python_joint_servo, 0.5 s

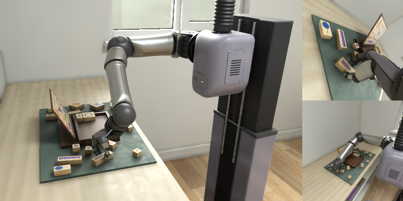R joints 92 11 59 92 -108 -91 151, 474 -29 35, 0 0 -100, 41 -91 0, 22, tips 13 20 104, 19 55 105, 5 54 105, -8 34 55. Torso joints 740. Base. Camera 702 812 580, -41 -84 -37, -90 43 3
arm.servo_j([1.612, 0.191, 1.030, 1.602, -1.890, -1.594, 2.630])
arm.gripper.move(0.022)
arm.move_thumb(0.013, 0.020, 0.104)
arm.move_index(0.019, 0.055, 0.105)
arm.move_middle(0.005, 0.054, 0.105)
arm.move_ring(-0.008, 0.034, 0.055)
torso.move(0.740)
base.move(0.000, 0.000, 0.000)

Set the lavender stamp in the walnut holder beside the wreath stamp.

arm.servo_j([1.658, 0.218, 1.043, 1.649, -1.864, -1.614, 2.625])
arm.gripper.move(0.007)
arm.move_thumb(0.013, 0.026, 0.103)
arm.move_index(0.019, 0.053, 0.104)
arm.move_middle(0.005, 0.050, 0.104)
arm.move_ring(-0.008, 0.034, 0.051)
